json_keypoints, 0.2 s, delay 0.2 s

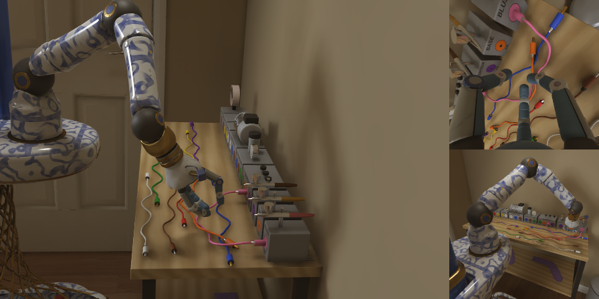R 527 -365 83, 57 4 -82, -82 -3 -57, 24, tips 0 -32 146, 12 7 147, -12 7 146. Base. Camera 405 -1501 660, 13 93 -35, 99 -11 6
{"arm": {"points": [457.9, -369.4, 180.8, 544.6, -364.3, 95.1, 508.7, -365.6, 69.9], "thumb": [0.0, -31.8, 146.3], "index": [12.1, 7.1, 146.7], "middle": [-12.1, 7.0, 146.5]}, "base": [0.0, 0.0, 0.000]}

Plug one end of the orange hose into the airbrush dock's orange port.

{"arm": {"points": [455.1, -345.3, 170.3, 545.1, -361.7, 89.6, 511.7, -355.0, 62.7], "thumb": [0.0, -32.3, 145.8], "index": [11.8, 6.9, 146.5], "middle": [-11.8, 6.7, 146.3]}, "base": [0.1, 0.0, 0.000]}
